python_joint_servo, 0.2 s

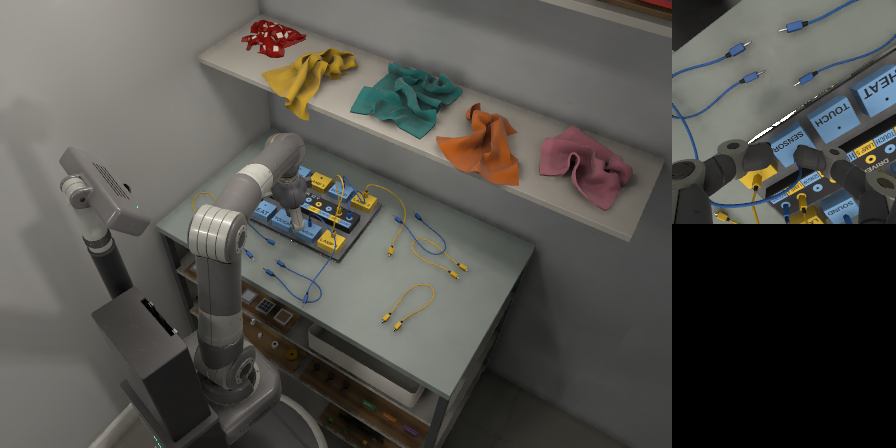R joints -12 5 18 106 -23 79 -60, 469 229 126, 5 3 -100, 38 92 5, 19, tips 0 -22 158, 30 125 157, 0 20 160, -30 124 157. Torso joints 532. Base. Camera -233 -691 1381, 46 48 -74, 73 -69 0
arm.servo_j([-0.216, 0.082, 0.308, 1.844, -0.409, 1.372, -1.041])
arm.gripper.move(0.019)
arm.move_thumb(0.000, -0.022, 0.158)
arm.move_index(0.030, 0.125, 0.157)
arm.move_middle(0.000, 0.020, 0.160)
arm.move_ring(-0.030, 0.124, 0.157)
torso.move(0.532)
base.move(0.000, 0.000, 0.000)

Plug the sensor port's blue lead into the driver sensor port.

arm.servo_j([-0.136, 0.080, 0.280, 1.854, -0.352, 1.517, -1.461])
arm.move_index(0.030, 0.124, 0.157)
arm.move_middle(0.000, 0.021, 0.160)
arm.move_ring(-0.030, 0.125, 0.157)
